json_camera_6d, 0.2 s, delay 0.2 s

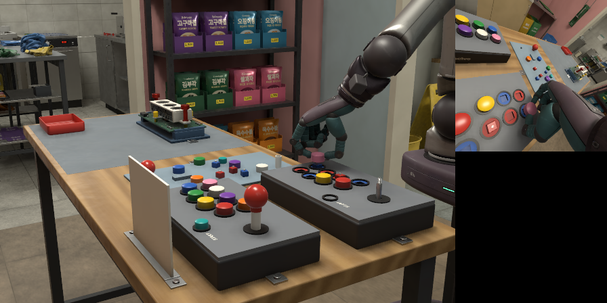R 179 17 1038, 1 96 27, -91 -10 39, 13, tips 17 26 107, 17 65 108, 6 44 72, -10 40 64, -21 39 58. Camera 363, -1 -96 -28
{"arm": {"position": [0.179, 0.017, 1.038], "rotation": [-0.406, 0.253, -0.878, -0.914, -0.102, 0.393], "gripper": 0.013, "thumb": [0.017, 0.026, 0.107], "index": [0.017, 0.065, 0.108], "middle": [0.006, 0.044, 0.072], "ring": [-0.010, 0.040, 0.064], "little": [-0.021, 0.039, 0.058]}}

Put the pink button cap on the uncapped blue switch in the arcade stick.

{"arm": {"position": [0.179, 0.022, 1.041], "rotation": [-0.405, 0.254, -0.878, -0.914, -0.101, 0.393], "gripper": 0.012, "thumb": [0.016, 0.026, 0.107], "index": [0.017, 0.063, 0.107], "middle": [0.006, 0.044, 0.072], "ring": [-0.010, 0.040, 0.065], "little": [-0.021, 0.039, 0.059]}}
